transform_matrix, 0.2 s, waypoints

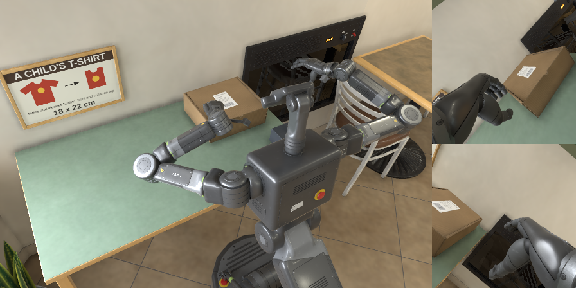R 460 -409 251, 46 10 -88, 86 18 47, 96, tips 15 -12 123, 22 106 124, 4 106 125, -13 107 122, -28 103 103. L 429 70 216, 43 -11 -90, -80 42 -43, 36, tips 15 -21 124, 21 -73 125, 4 -73 125, -13 -73 122, -27 -75 110. Base. Camera -487 655 1157, 59 -38 -71, -51 -86 4
right matrix: -0.206 0.863 0.462 0.460 0.979 0.179 0.102 -0.409 0.005 0.473 -0.881 0.251; gripper: 0.096; thumb: 0.015 -0.012 0.123; index: 0.022 0.106 0.124; middle: 0.004 0.106 0.125; ring: -0.013 0.107 0.122; little: -0.028 0.103 0.103
left matrix: -0.421 -0.801 0.426 0.429 -0.903 0.416 -0.110 0.070 -0.089 -0.431 -0.898 0.216; gripper: 0.036; thumb: 0.015 -0.021 0.124; index: 0.021 -0.073 0.125; middle: 0.004 -0.073 0.125; ring: -0.013 -0.073 0.122; little: -0.027 -0.075 0.110
base: 0.000 0.000 0.000

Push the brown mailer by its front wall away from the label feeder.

right matrix: -0.206 0.863 0.461 0.460 0.979 0.179 0.101 -0.409 0.005 0.472 -0.881 0.251; index: 0.021 0.106 0.125; little: -0.028 0.105 0.102
left matrix: -0.391 -0.821 0.416 0.430 -0.918 0.382 -0.107 0.107 -0.071 -0.424 -0.903 0.226; gripper: 0.045; thumb: 0.015 -0.017 0.124; index: 0.021 -0.077 0.125; middle: 0.004 -0.077 0.125; ring: -0.013 -0.077 0.122; little: -0.027 -0.079 0.109
